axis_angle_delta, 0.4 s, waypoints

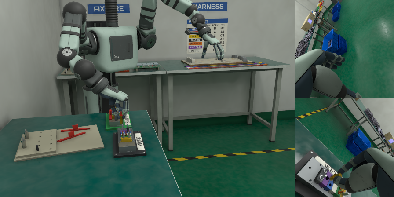R 555 -322 98, 5 6 -100, 64 76 8, 0, tips 13 30 104, 14 48 105, 6 37 57, -8 34 51. L 482 289 235, 0 0 -100, -100 0 0, 81, tips 13 10 103, 18 -89 104, 3 -89 105, -11 -90 102. Base. Camera 1299 -836 416, -73 63 -27, 66 75 -3

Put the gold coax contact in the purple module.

right position: 1.0 0.8 -2.1; rotation: -0.06 -0.55 0.83 1.0; gripper: 0.1; thumb: 0.0 0.2 0.0; index: 0.0 -0.3 -0.1; middle: 0.0 0.0 0.1; ring: 0.0 0.0 0.0
left position: 0.0 0.0 0.0; rotation: -0.75 -0.66 -0.01 0.1
base: 0.0 0.0 0.0
